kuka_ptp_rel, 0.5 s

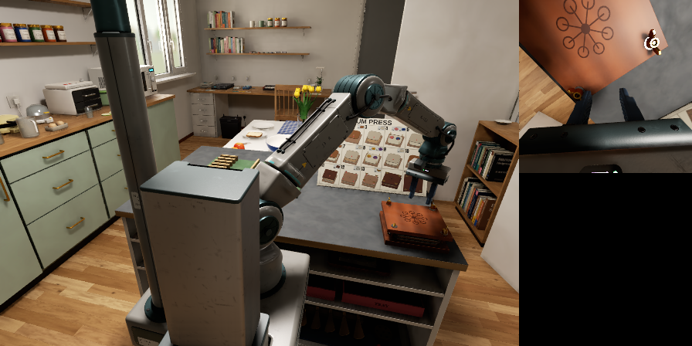R joints 41 47 -10 72 10 63 -23, 494 -453 86, 1 2 -100, 50 87 3, 43. Torso joints 517. Base. Camera -454 -163 560, 88 24 -42, 26 -96 -1

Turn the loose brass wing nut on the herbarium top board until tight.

PTP_REL {A1 2.65, A2 2.66, A3 0.09, A4 -5.18, A5 0.04, A6 2.52, A7 -1.86}
